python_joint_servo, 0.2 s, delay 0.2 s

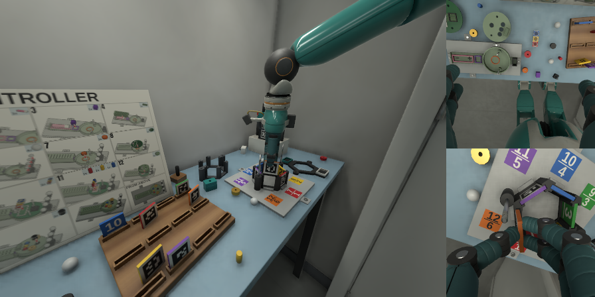R joints 89 97 -100 117 88 -63 99, 372 -420 103, 3 -7 -100, 49 -87 8, 0, tips 0 -8 144, 12 7 146, -12 8 146. L joints 121 64 -89 107 -64 86 -24, 415 143 322, 0 0 -100, 0 -100 0, 126, tips 0 75 145, 12 -74 147, -12 -74 147. Torso joints 476. Base. Head -42 21. Camera 177 -62 288, 69 -63 -36, -67 -74 0
right.servo_j([1.554, 1.685, -1.750, 2.035, 1.537, -1.099, 1.730])
right.gripper.move(0.000)
right.move_thumb(0.000, -0.008, 0.144)
right.move_index(0.012, 0.007, 0.146)
right.move_middle(-0.012, 0.008, 0.146)
left.servo_j([2.115, 1.123, -1.551, 1.873, -1.110, 1.504, -0.423])
left.gripper.move(0.126)
left.move_thumb(0.000, 0.075, 0.145)
left.move_index(0.012, -0.074, 0.147)
left.move_middle(-0.012, -0.074, 0.147)
torso.move(0.476)
base.move(0.000, 0.000, 0.000)
head.move(-0.734, 0.366)

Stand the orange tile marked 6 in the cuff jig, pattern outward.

right.servo_j([1.537, 1.665, -1.755, 2.022, 1.522, -1.089, 1.748])
right.move_thumb(0.000, 0.020, 0.126)
right.move_index(0.012, -0.018, 0.132)
right.move_middle(-0.012, -0.017, 0.132)
